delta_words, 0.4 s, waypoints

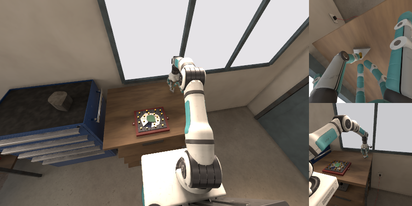R 169 738 778, 0 100 0, -93 0 -36, 18, tips 0 -17 147, 112 -37 130, 10 14 147, -10 14 147, -113 -36 129. Base. Camera 804, 0 79 62, 100 0 0

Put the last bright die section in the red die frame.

R down 24 tipaway 0 open 2t500499500i501500499m501501500r499501500l500500500 B500500500
